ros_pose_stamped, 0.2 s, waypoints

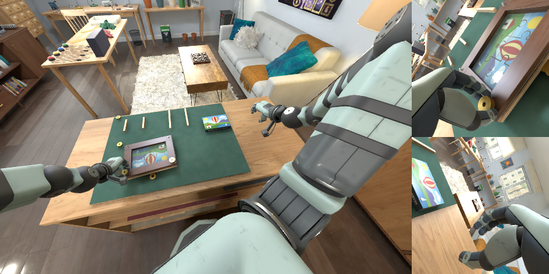R 368 -495 161, 30 -28 -91, 94 -8 33, 39, tips 13 13 105, 20 65 105, 5 65 106, -8 34 55. L 495 106 59, 0 0 -100, -90 43 0, 19, tips 13 -22 104, 20 -53 106, 5 -55 105, -8 -35 48. Base. Head -34 52. Camera 115 -43 600, 51 -34 -79, -56 -83 0
right_pose: {position: {x: 0.3680, y: -0.4951, z: 0.1610}, orientation: {x: 0.733, y: 0.647, z: 0.020, w: 0.208}}
right_gripper: {position: 0.0390}
right_thumb: {thumb_x: 0.0129, thumb_y: 0.0134, thumb_z: 0.1047}
right_index: {index_x: 0.0196, index_y: 0.0650, index_z: 0.1053}
right_middle: {middle_x: 0.0049, middle_y: 0.0652, middle_z: 0.1058}
right_ring: {ring_x: -0.0083, ring_y: 0.0336, ring_z: 0.0552}
left_pose: {position: {x: 0.4953, y: 0.1057, z: 0.0595}, orientation: {x: -0.533, y: 0.846, z: 0.002, w: 0.001}}
left_gripper: {position: 0.0188}
left_thumb: {thumb_x: 0.0129, thumb_y: -0.0223, thumb_z: 0.1041}
left_index: {index_x: 0.0199, index_y: -0.0526, index_z: 0.1060}
left_middle: {middle_x: 0.0050, middle_y: -0.0550, middle_z: 0.1051}
left_ring: {ring_x: -0.0084, ring_y: -0.0350, ring_z: 0.0480}
base: {forward: 0.0000, left: 0.0000, turn_left: 0.000}
head: {pan: -0.588, tilt: 0.911}

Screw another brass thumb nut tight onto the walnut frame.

right_pose: {position: {x: 0.3681, y: -0.4952, z: 0.1609}, orientation: {x: 0.733, y: 0.647, z: 0.020, w: 0.208}}
right_gripper: {position: 0.0389}
right_thumb: {thumb_x: 0.0130, thumb_y: 0.0127, thumb_z: 0.1047}
right_index: {index_x: 0.0195, index_y: 0.0649, index_z: 0.1054}
right_middle: {middle_x: 0.0048, middle_y: 0.0647, middle_z: 0.1058}
right_ring: {ring_x: -0.0083, ring_y: 0.0336, ring_z: 0.0553}
left_pose: {position: {x: 0.4950, y: 0.1063, z: 0.0584}, orientation: {x: -0.328, y: 0.945, z: 0.002, w: -0.002}}
left_gripper: {position: 0.0036}
left_thumb: {thumb_x: 0.0128, thumb_y: -0.0346, thumb_z: 0.1011}
left_index: {index_x: 0.0189, index_y: -0.0459, index_z: 0.1038}
left_middle: {middle_x: 0.0050, middle_y: -0.0489, middle_z: 0.1030}
left_ring: {ring_x: -0.0084, ring_y: -0.0354, ring_z: 0.0475}
